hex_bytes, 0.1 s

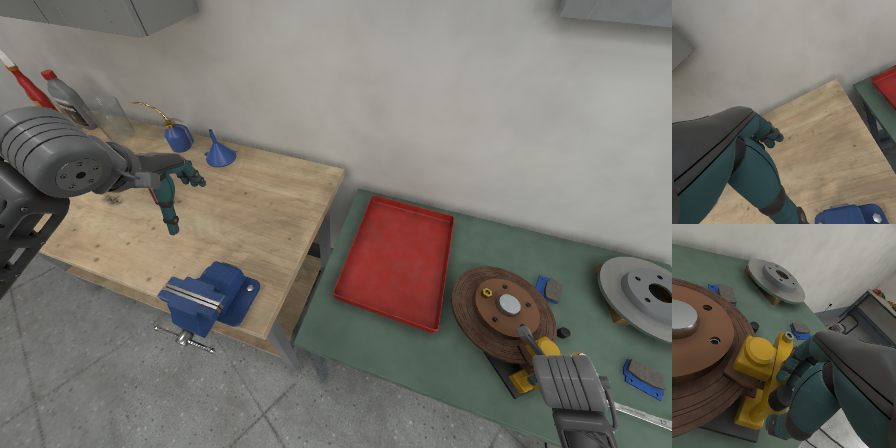R 447 662 95, 0 100 0, 99 0 17, 41, tips 15 19 124, 24 75 125, 7 74 125, -10 40 66. L -280 382 343, 0 100 0, -7 0 -100, 96, tips 15 12 123, 21 -106 124, 4 -106 125, -13 -107 122. Base. Camera 779, 0 79 61, 100 0 0

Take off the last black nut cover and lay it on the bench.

800800800800800800A2A8048367FF8007BF8018007CC800800800800800800800800800800000800800800800800800800800800800800800800800800
